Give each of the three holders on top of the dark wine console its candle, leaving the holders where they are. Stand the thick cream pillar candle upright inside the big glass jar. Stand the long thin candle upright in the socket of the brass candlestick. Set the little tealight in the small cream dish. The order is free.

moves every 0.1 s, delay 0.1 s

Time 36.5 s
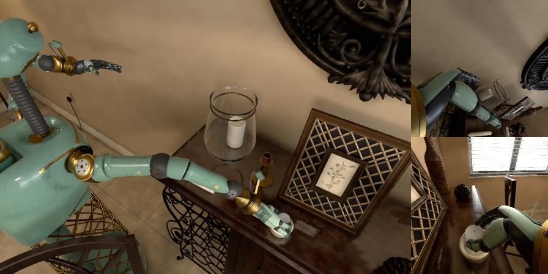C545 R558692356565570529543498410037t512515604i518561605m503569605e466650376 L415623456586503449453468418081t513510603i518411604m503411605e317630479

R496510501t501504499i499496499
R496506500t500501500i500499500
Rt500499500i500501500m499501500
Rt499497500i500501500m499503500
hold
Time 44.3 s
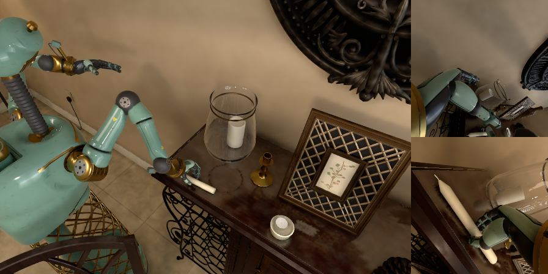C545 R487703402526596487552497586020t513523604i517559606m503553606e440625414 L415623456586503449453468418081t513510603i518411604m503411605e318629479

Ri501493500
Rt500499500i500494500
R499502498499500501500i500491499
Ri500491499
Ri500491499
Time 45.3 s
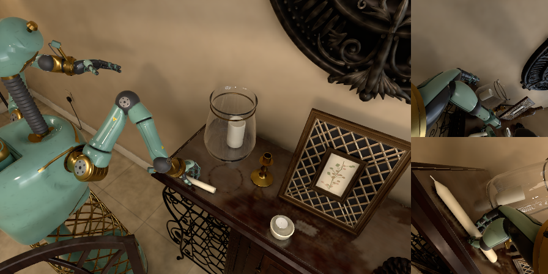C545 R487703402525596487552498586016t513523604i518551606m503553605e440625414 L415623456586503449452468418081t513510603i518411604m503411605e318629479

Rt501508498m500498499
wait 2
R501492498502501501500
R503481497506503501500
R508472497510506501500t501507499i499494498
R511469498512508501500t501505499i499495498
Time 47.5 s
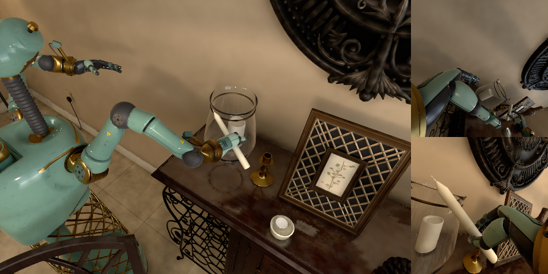C545 R524655405527573563587454516016t513523604i517550606m503552604e445617389 L415623456586503449453468418081t513510603i518411604m503411605e318629479

R524482504516509503500
R524483505516509503500
R524485505516509503500
R523489505515509503500
R521492505514509503500
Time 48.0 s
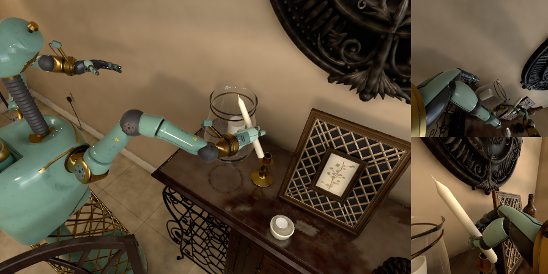C545 R538646409534554577591460488016t513523604i517550606m503552604e451622388 L415623456586503449453468418081t513510603i518411604m503411605e318629479

R518497505512508502500
R514503504510506502500
R509509503508505502500
R505512502506504501500t500507498i500495498
R501508501t500506499i500496499m500499500
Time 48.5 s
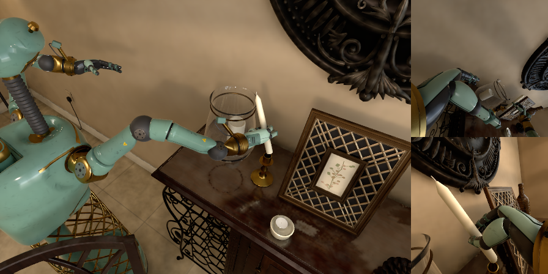C545 R547648411541541582590467471016t512523604i517550606m503552604e455627388 L415623456586503449453468418081t513510603i518411604m503411605e317630479

hold
R497500499500500500500
hold
hold
hold
hold
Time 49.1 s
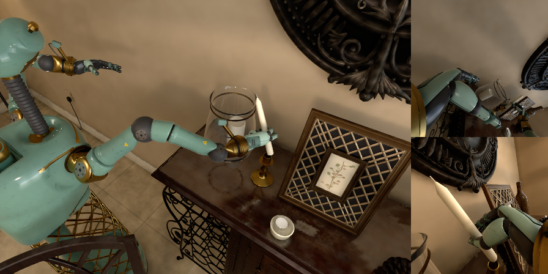C545 R547649411541540582590467471016t512523605i517550606m503552605e456628388 L415623456586503449453468418081t513510603i518411604m503411605e317630479

R499499500
hold
hold
hold
R497498500501500502500
R497497500501501503500
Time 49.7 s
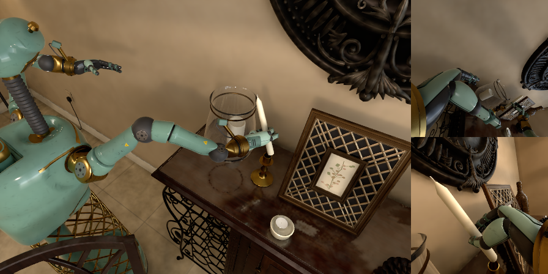C545 R547649411541540582590469471016t512523605i517550606m503552605e456628388 L415623456586503449453468418081t513510603i518411604m503411605e317630479

R498497499501501503500t502506498
R498498499501501503500
R498501499
R497504500
R497506500
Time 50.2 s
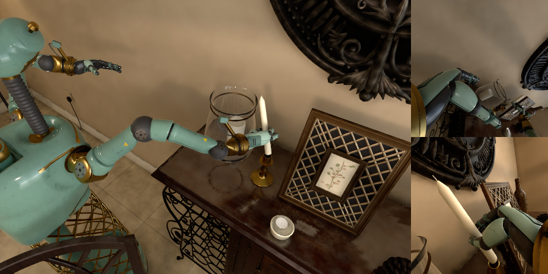C545 R547649411540541582591473469016t513523604i517550606m503552605e456627388 L415623456586503449453468418081t513510603i518411604m503411605e317630479

R498505500
R498504500
R497503500
R496502501
R496501501501500501500
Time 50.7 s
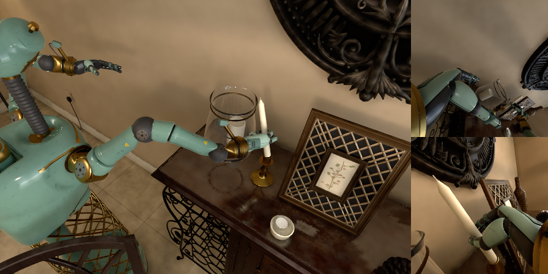C545 R547652411540541582591473469016t513523604i517550606m503552605e456628389 L415623456586503449453468418081t513510603i518411604m503411605e317630479

R498501499503500503500
R501501496506500506500
R506502492509500509500
R508502489511500510500
R504501492507500507500
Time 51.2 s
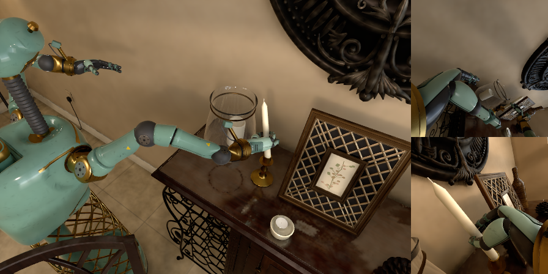C545 R549652409535535587594489467016t512523604i517550606m503552605e459631385 L415623456586503449453468418081t513510603i518411604m503411605e318629479

hold
R497499500501500500500
hold
hold
R501502496504500504500
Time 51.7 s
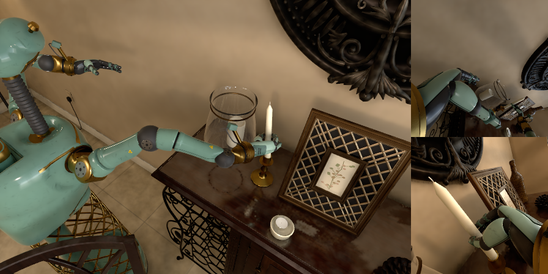C545 R550653408534534588594492467016t512523604i517550606m503552605e459632384 L415623456586503449453468418081t513510603i518411604m503411605e317630479

R504504492507501507500
R504506493507501507500
R502506495505500505500
R499505498
R497504500t501504499i500496499
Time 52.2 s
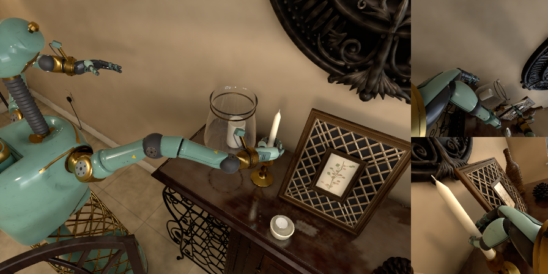C545 R553656405531528591594505466016t512523604i517550606m503552605e462638382 L415623456586503449453468418081t513510603i518411604m503411605e317630479

R496502500500500500500t500501500i500499500m500499500
Rt500499500i500501500m500501500
R497500499t500498500i500502500m500502500
Rt500497500i500504500m500504500
Rt500496500i500505500m500505500
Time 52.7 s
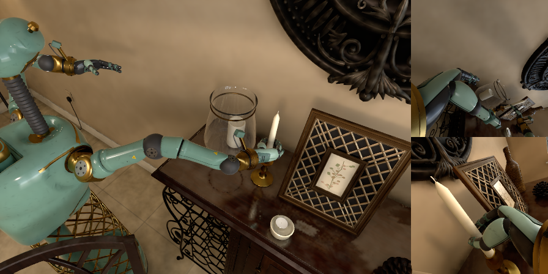C545 R552656405531528591594505466021t512520604i518553606m503554605e463638382 L415623456586503449453468418081t513510603i518411604m503411605e317630479

Rt500489500i500515499m500512500
Rt501492500i500513499
Rt501495500i500509499
hold
hold
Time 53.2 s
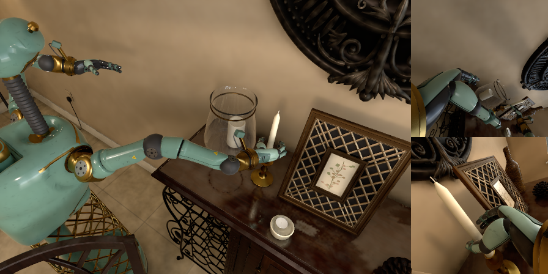C545 R552656405531528591594505466042t513512604i518567605m503566605e463638382 L415623456586503449453468418081t513510603i518411604m503411605e317630479

hold
hold
hold
hold
R494499490
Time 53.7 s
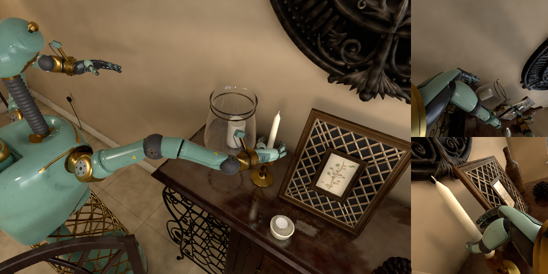C545 R552656405531528591594505466042t513512604i518567605m503566605e463638382 L415623456586503449453468418081t513510603i518411604m503411605e317630479

R490498480
R486496469
R483495462
R483494459
R483493460
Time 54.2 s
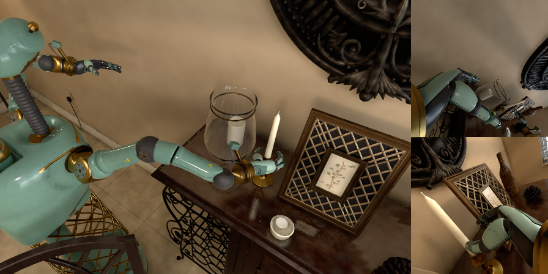C545 R546654388531528591594505466042t513512604i518567605m503566605e459633373 L415623456586503449452469418081t513510603i518411604m503411605e317630479

R485494466
R488495473
R493497485500500500500
hold
hold
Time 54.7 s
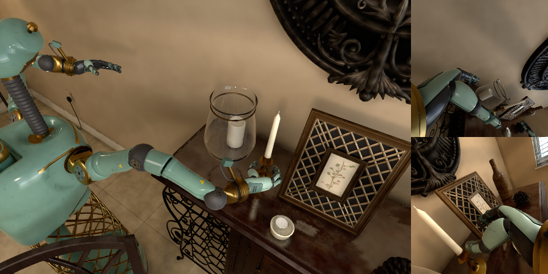C545 R542652376531528591594505466042t513512604i518567605m503566605e457632367 L415623456586503449453468418081t513510603i518411604m503411605e317630479

R497499500
hold
hold
hold
hold
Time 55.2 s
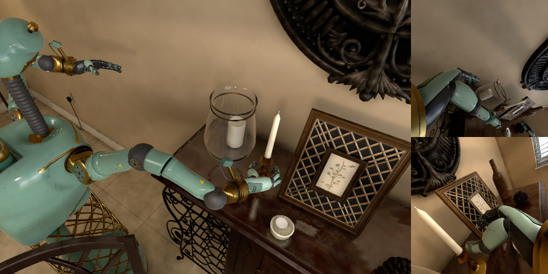C545 R542652376531528591594505466042t513512604i518567605m503566605e457632367 L415623456586503449453468418081t513510603i518411604m503411605e317630479

hold
hold
hold
hold
hold
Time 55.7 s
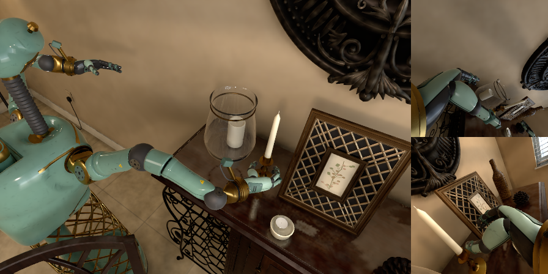C545 R542652376531528591594505466042t513512604i518567605m503566605e457632367 L415623456586503449453468418081t513510603i518411604m503411605e317630479

hold
hold
hold
hold
hold
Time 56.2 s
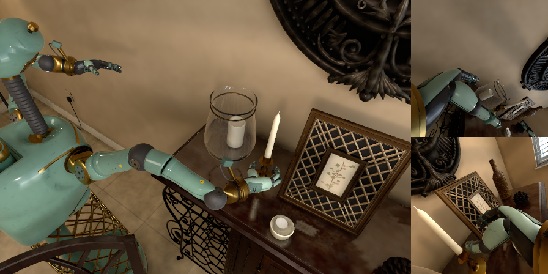C545 R542652376531528591594505466042t513512604i518567605m503566605e457632367 L415623456586503449453468418081t513510603i518411604m503411605e317630479

done
